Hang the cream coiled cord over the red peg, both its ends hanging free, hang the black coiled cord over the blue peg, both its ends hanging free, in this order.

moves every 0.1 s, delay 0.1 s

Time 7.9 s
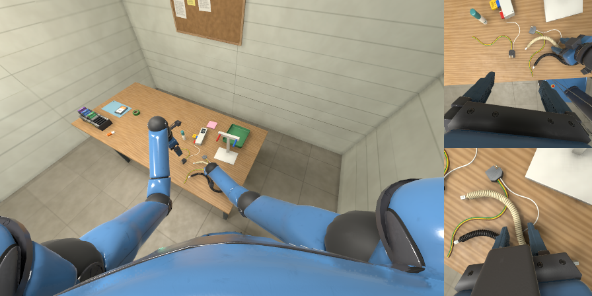C555 R481737364492591540598500520041e525639285 L433669366500598518570513430094e440641282

hold
hold
R500500499500500500460
hold
hold
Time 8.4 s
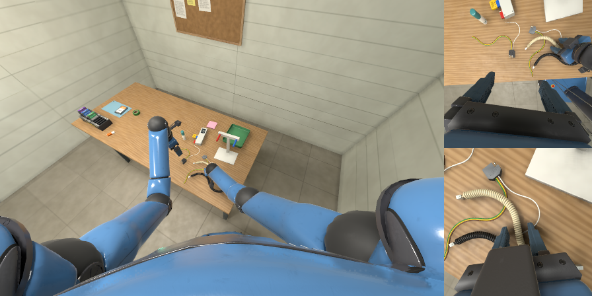C555 R481738364492591540598501520041e524639287 L433669366500598518570513430094e440641282

hold
hold
hold
hold
hold
hold
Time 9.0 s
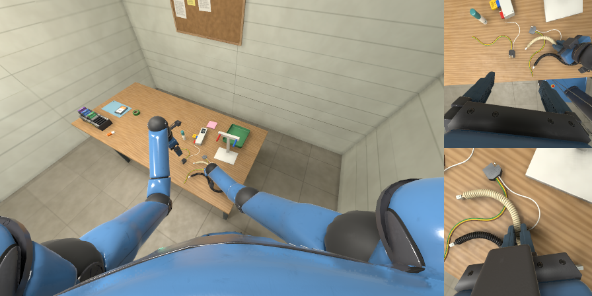C555 R481738364492591540598500520013e524639287 L433669366500598518570513430094e440641282

hold
R500491500500499499500
R500482501500498499500
R500474501500498499500
R500467500500497499500
R500460500501496499500
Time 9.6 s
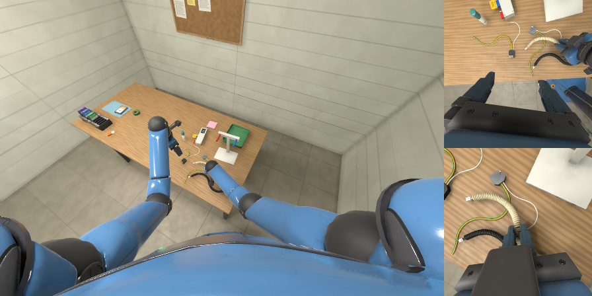C555 R481727364492592539597499523013e529643280 L433669366500598518570513430094e440641282

R501456501501496498500
R501453502500495498500
R500451504500494498500
R502452507501490496500
R504453512501485494500
